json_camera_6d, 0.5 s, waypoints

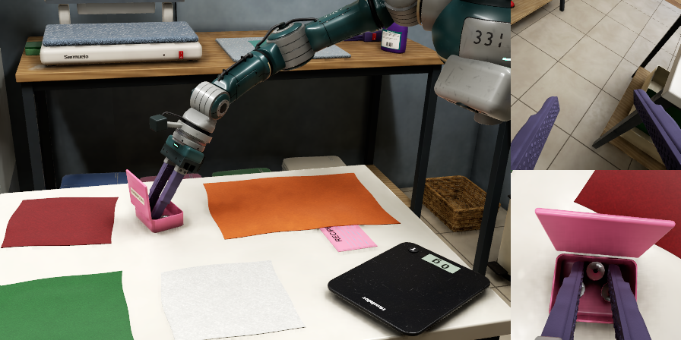R -191 73 1198, -47 88 7, -54 -35 76, 25. L 591 161 866, -66 73 -15, -71 -54 45, 80. Camera 578, 2 -92 -40
{"right": {"position": [-0.191, 0.073, 1.198], "rotation": [-0.693, -0.325, -0.644, -0.544, -0.351, 0.762], "gripper": 0.025}, "left": {"position": [0.591, 0.161, 0.866], "rotation": [-0.253, -0.407, -0.878, -0.706, -0.543, 0.455], "gripper": 0.080}}

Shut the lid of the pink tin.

{"right": {"position": [-0.181, -0.009, 1.168], "rotation": [-0.649, -0.395, -0.650, -0.548, -0.349, 0.760], "gripper": 0.025}, "left": {"position": [0.591, 0.162, 0.867], "rotation": [-0.253, -0.407, -0.878, -0.706, -0.543, 0.455], "gripper": 0.080}}
